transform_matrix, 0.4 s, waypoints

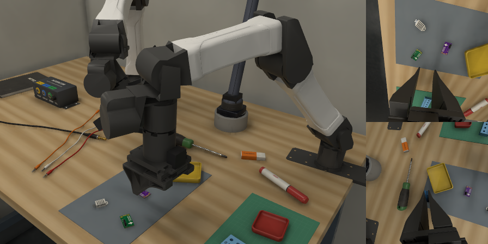R 274 -50 106, -19 49 -85, 94 35 0, 7. L 454 23 75, 3 -2 -100, -99 11 -4, 33. Camera 869 380 492, -75 -48 -46, -54 84 0
right matrix: -0.295 0.937 -0.185 0.274 0.796 0.348 0.494 -0.050 0.528 -0.002 -0.849 0.106; gripper: 0.007
left matrix: -0.107 -0.994 0.033 0.454 -0.994 0.107 -0.019 0.023 0.015 -0.035 -0.999 0.075; gripper: 0.033

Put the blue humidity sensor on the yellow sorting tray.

right matrix: -0.419 0.902 -0.102 0.302 0.876 0.432 0.213 0.011 0.236 0.000 -0.972 0.074; gripper: 0.002
left matrix: 0.039 -0.996 0.078 0.508 -0.999 -0.040 -0.007 0.096 0.010 -0.078 -0.997 0.097
